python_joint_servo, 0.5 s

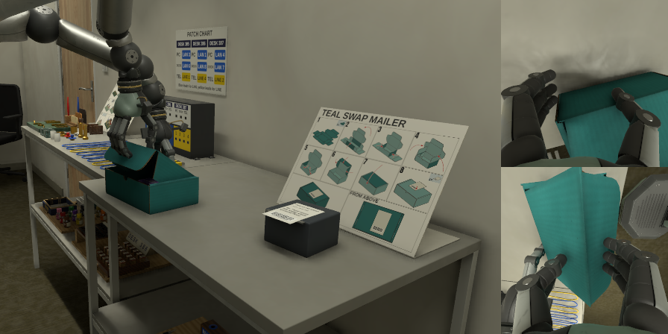R joints 116 7 -118 94 -62 18 -6, 550 -3 149, 11 1 -99, -99 -5 -11, 56, tips 0 -37 145, 23 37 147, 0 37 147, -23 37 147. L joints 101 11 -127 63 -48 29 -129, 682 75 58, 6 -23 -97, -18 -96 22, 87, tips 0 53 145, 23 -51 147, 0 -51 147, -23 -51 147. Torso joints 750. Base. Camera 19 -1036 367, 65 72 -22, 75 -66 4
right.servo_j([2.027, 0.120, -2.063, 1.636, -1.091, 0.307, -0.113])
right.gripper.move(0.056)
right.move_thumb(0.000, -0.037, 0.145)
right.move_index(0.023, 0.037, 0.147)
right.move_middle(0.000, 0.037, 0.147)
right.move_ring(-0.023, 0.037, 0.147)
left.servo_j([1.755, 0.196, -2.217, 1.093, -0.834, 0.501, -2.256])
left.gripper.move(0.087)
left.move_thumb(0.000, 0.053, 0.145)
left.move_index(0.023, -0.051, 0.147)
left.move_middle(0.000, -0.051, 0.147)
left.move_ring(-0.023, -0.051, 0.147)
torso.move(0.750)
base.move(0.000, 0.000, 0.000)

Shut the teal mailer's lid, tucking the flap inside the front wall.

right.servo_j([1.991, 0.083, -2.111, 1.523, -1.060, 0.364, -0.178])
right.gripper.move(0.054)
right.move_index(0.023, 0.033, 0.146)
right.move_middle(0.000, 0.035, 0.147)
right.move_ring(-0.023, 0.036, 0.147)
left.servo_j([1.753, 0.195, -2.218, 1.091, -0.833, 0.503, -2.258])
left.move_ring(-0.023, -0.052, 0.147)
